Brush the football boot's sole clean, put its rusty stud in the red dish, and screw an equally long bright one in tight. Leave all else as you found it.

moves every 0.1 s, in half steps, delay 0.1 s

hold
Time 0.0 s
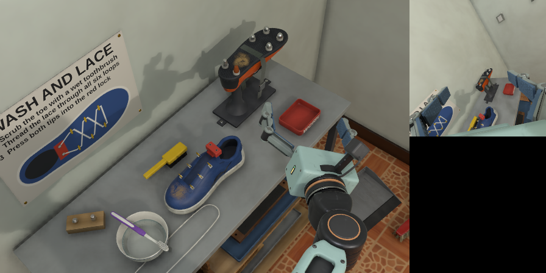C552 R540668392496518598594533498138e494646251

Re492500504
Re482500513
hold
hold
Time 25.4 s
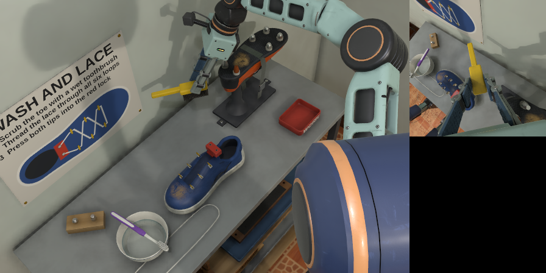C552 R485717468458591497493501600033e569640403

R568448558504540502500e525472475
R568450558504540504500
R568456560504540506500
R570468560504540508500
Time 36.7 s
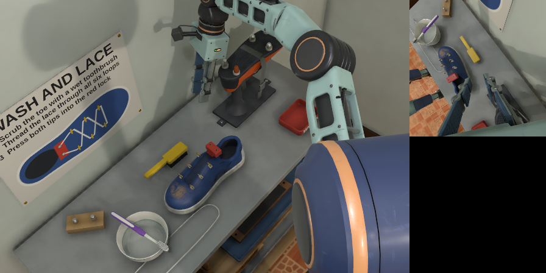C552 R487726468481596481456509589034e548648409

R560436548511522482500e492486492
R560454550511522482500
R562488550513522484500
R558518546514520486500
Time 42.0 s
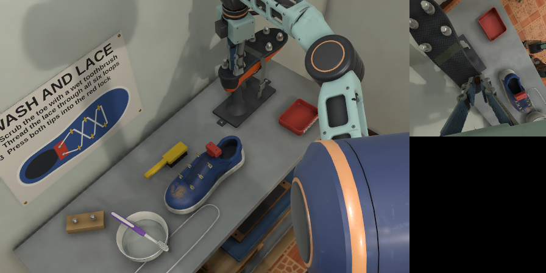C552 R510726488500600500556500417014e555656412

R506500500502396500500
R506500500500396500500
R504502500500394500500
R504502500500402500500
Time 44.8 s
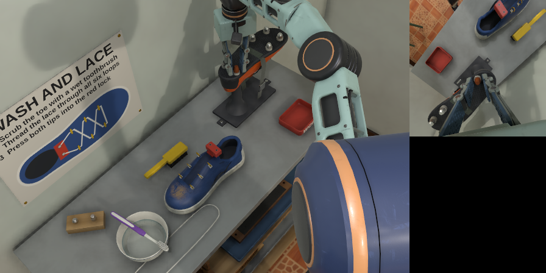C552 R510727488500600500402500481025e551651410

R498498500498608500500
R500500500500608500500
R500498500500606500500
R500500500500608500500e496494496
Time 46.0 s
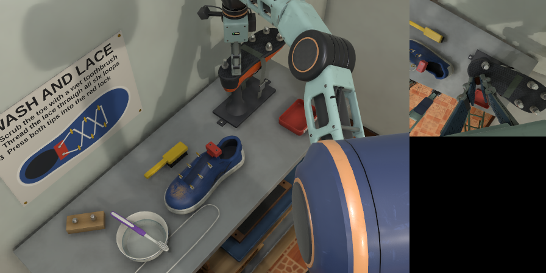C552 R510726488500600500499500600014e547648409

R500500500500452500500
R500500500500412500500e512512506
R500500500500396500500
R502500500500392500500
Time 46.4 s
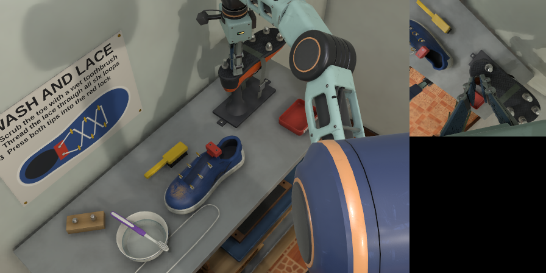C552 R510726488500600500465500594014e548649409

R500500500500392500500
R500500500500392500500
R500502500500390500500e512512506
R500502500500390500500
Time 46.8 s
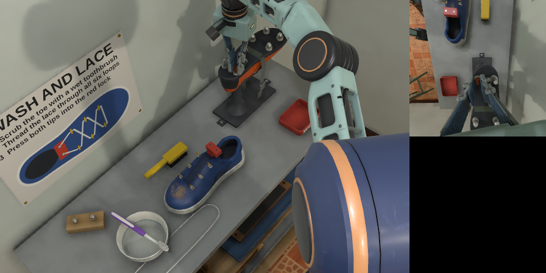C552 R510726487500600500407501537014e550650410

R500502502500390502500
R500502500500392502500
R500502500500392500500
R500502500500392500500e508512504
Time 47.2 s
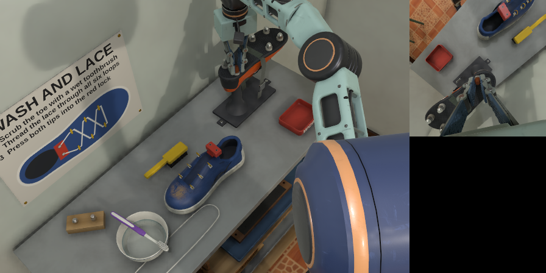C552 R510726487500600500410500456014e552652411

R500502500500390500500
R500502500500390500500
R500502500500392500500
R500502500500392500500e510512504
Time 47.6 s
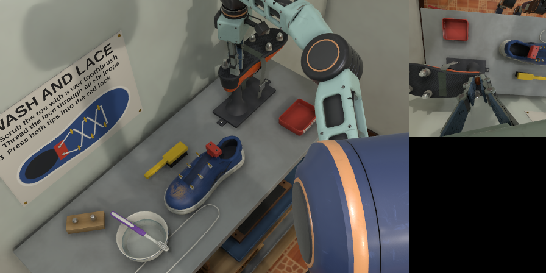C552 R510726488500600500471500404014e553654411

R500502500500390500500
R500502500500390500500
R500502500500392500500
R500502500500390500500e508512502
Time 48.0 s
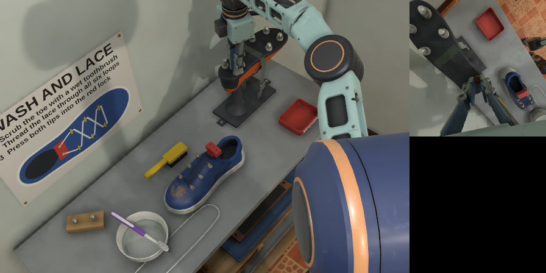C552 R510726488500600500551500414014e555656412

R500502500500392500500
R500502500500392500500
R500502498500390500500
R502502498500400502500e510512506
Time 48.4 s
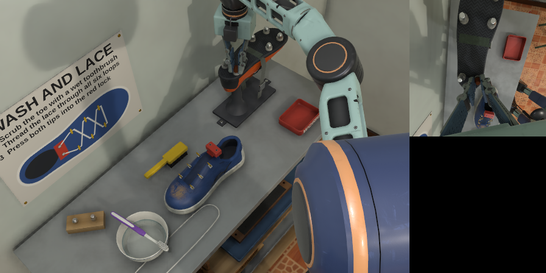C552 R510726488500600500598500480014e555658413

R502502498498434502500
hold
R502502498500498500500
hold
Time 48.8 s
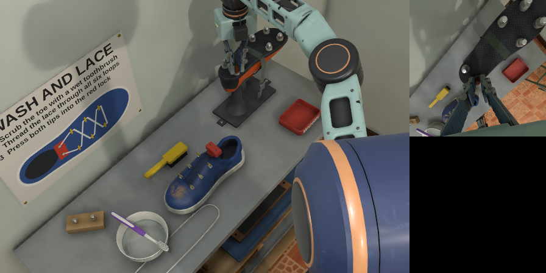C552 R509726488500600500596500529014e556659413

hold
R500500500500500500500
hold
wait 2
R500500500500500500511
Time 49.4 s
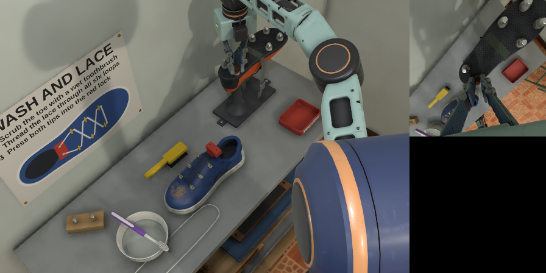C552 R509726488500600501596500529014e556659413

hold
hold
hold
R500500500500504500500
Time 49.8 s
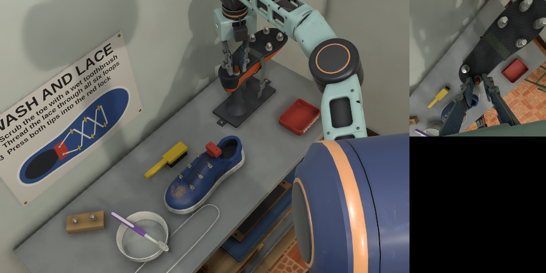C552 R510726488500600501596500529026e556659413

R500500500500538500500
R500502500498582500500
R500502498498604500500
R500500500500608500500e502494498
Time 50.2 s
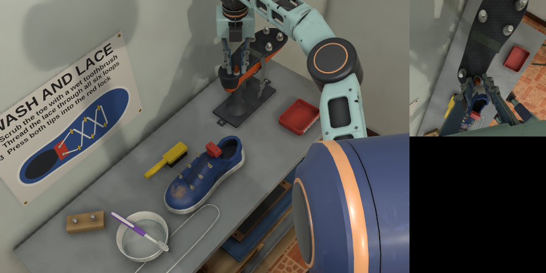C552 R510727488500600500599500489025e555659413

R500498500500610500500
R502500500500612500500
R500500500500610500500
R498500500500606500500e494496498
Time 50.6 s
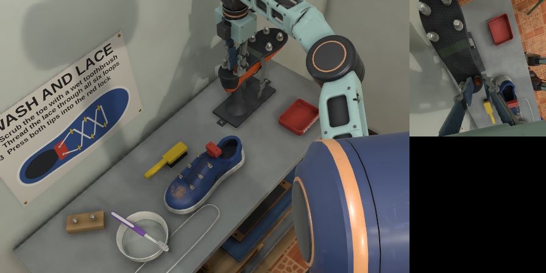C552 R510726488500600500558500419025e555656412

R500500500500608500500
R500500500500610500500
R500498500498608500500
R498500500498610500500e490496498
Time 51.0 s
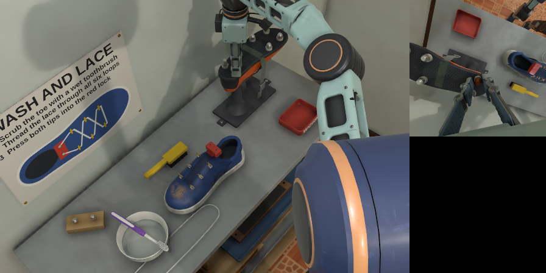C552 R510726488500600500480501402025e554654411

R500502500500610500500
R500500500500608500500
R500498500500608500500e494496500
R500498500500608500500
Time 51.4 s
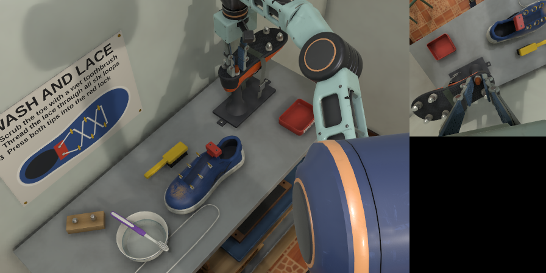C552 R510726488500600500414500449025e552653411

R502500500498610500500
R500500500500608500500
R498502500500608500500
R500500500500608500500e494494498
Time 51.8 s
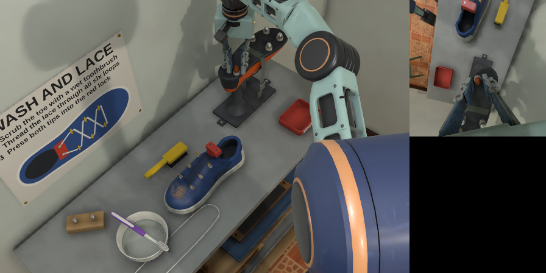C552 R510727488500600500404500530025e550651410

R500498500500608500500
R500500500500610500500
R500500500500608500500
R500500500500604500475e494496498
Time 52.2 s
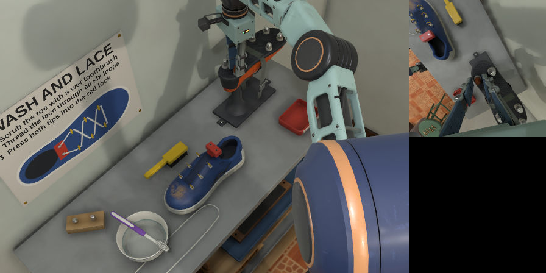C552 R510727488500600500457500590025e548649409

R500498500500572500500
R502500500500528500500
hold
R500500500
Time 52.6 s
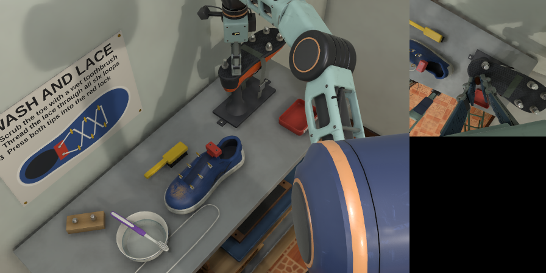C552 R510726488500600500499500600015e548648409

hold
R500500500500496500500
R500500500500462500500
R500500500500418500500
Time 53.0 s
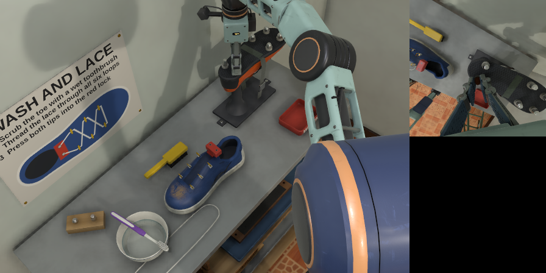C552 R510726488500600500494500600014e547648409

R500500500500396500500
R500500500500394500500e512510506
R500500500500394500500
R500500500500392502500
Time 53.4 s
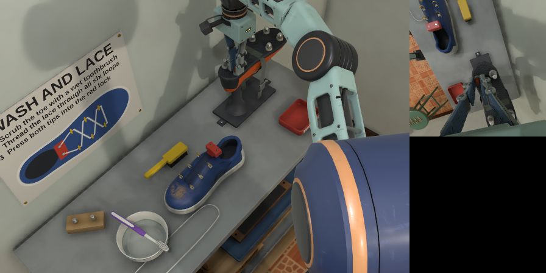C552 R510726488501600500426501567014e549650410

R500500500500390500500
R500500500500392500500
R500500500500392500500e512512506
R500500500500390502500
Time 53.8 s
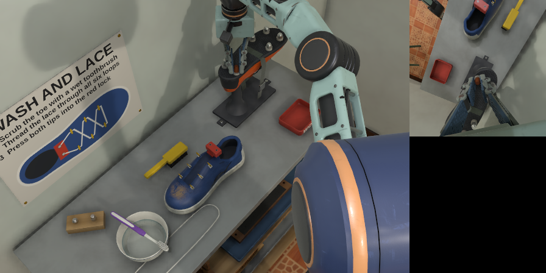C552 R510726488501600500400501491014e550651410

R500500500500392502500
R500500500500390500500
R500500500500392500500
R500500500500390500500e510514504
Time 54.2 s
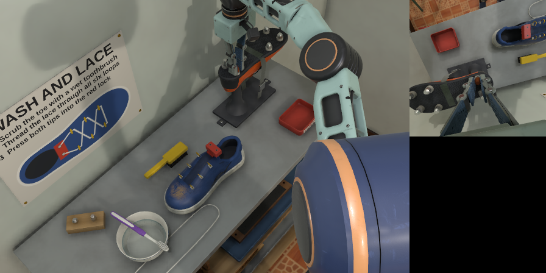C552 R510726488501600500439500420014e552653411

R500500500500390500500
R500500500500390502500
R500500500500390502500
R500500500500390500500
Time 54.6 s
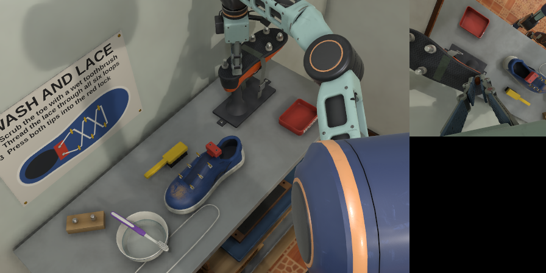C552 R510726488500600500518500402014e554655412

R500500500500390500500e506512504
R500500500500392500500
R500500500500392500500
R500500500500392500500
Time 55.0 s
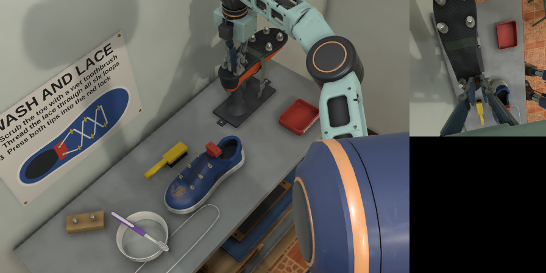C552 R510726488500600500585500447014e555657412

R502500500500390500500e506514504
R502500500500392500500
R502500500500428502500
R502502498500472500500
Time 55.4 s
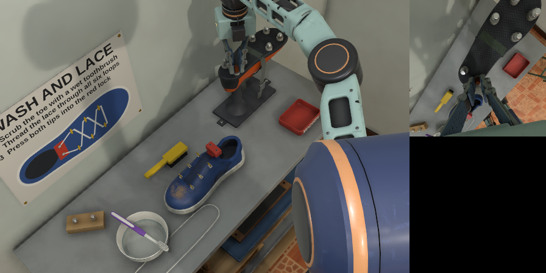C552 R509726488500600500597500523014e556659413

hold
hold
R500500500500500500500
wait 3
R500500500500500500511
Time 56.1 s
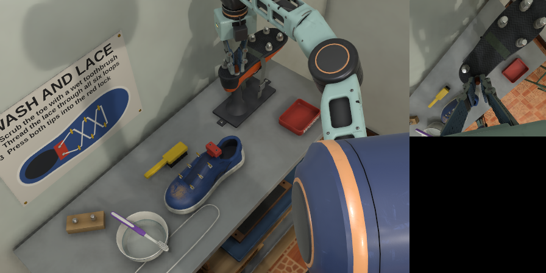C552 R509726488500600500596500529014e556659413

hold
hold
hold
R500500500500512500500
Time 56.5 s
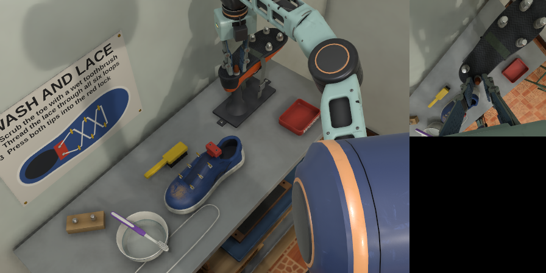C552 R510726488500600500596500529026e556659413

R500500500500552500500
R500500500500590500500
R502500500500606500500
R500500500500608500500e500496498
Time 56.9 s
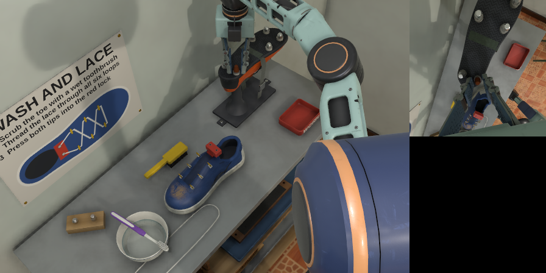C552 R510726488500600500599500483026e556658413

R500500500500610500500
R500500500500608500500
R500500500500610500500
R500500500500608500500e496496500
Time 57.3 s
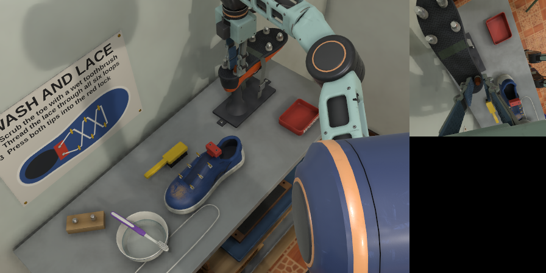C552 R510726488500600501553501415026e555656412

R500500500498608500500
R500500500498608500500
R498500500500608500500
R500498500500610500500
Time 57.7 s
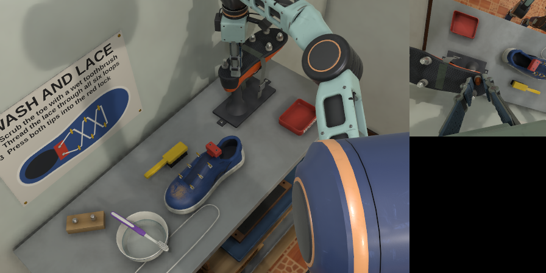C552 R510726488500600500474500404026e553655412

R500498500500608500500e496494498
R500500500500608500500
R500502500500610500500
R500500500500608500500
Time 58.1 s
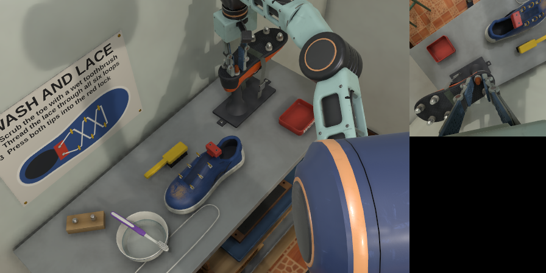C552 R510726488500600500411500454026e552653411

R500498500500610500500e494496498
R500500500500610500500
R500500500500610500500
R498498500500608500500
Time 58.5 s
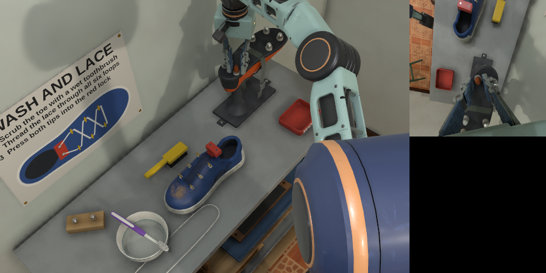C552 R510726488500600500406500535026e550651410

R500498500500608502500
R500500500500610502500e500494500
R500500500500608500500
R500500500498598500475
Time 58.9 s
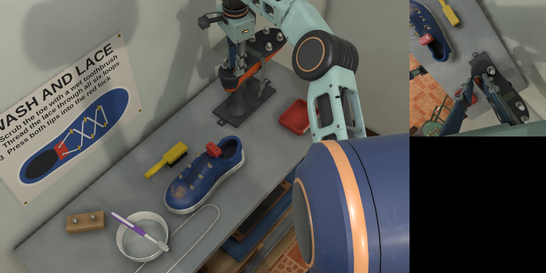C552 R510726488500600500463500593026e549649409

R498500500500556500500
R500500500500520500500
hold
hold
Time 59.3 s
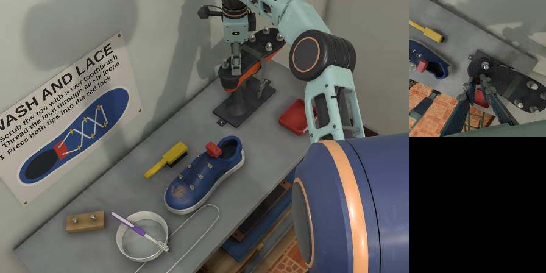C552 R510726488500600500499500600015e547648409

hold
R500500500500488500500
R500500500500448500500
R502500500500410500500
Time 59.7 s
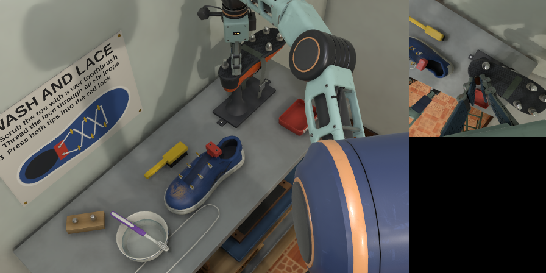C552 R510726488500600500490500599014e547648409

R502500500500396500500
R502500500500392500500e512512506
R502500500500392500500
R502500500500390500500
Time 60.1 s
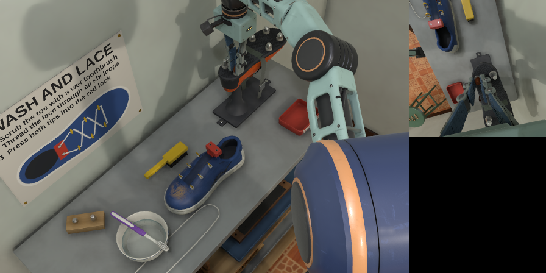C552 R510726487500600499421501562014e549650410

R502500500500392500500
R502500502500390500500
R500500502500392500500e512514504
R500500500500390502500
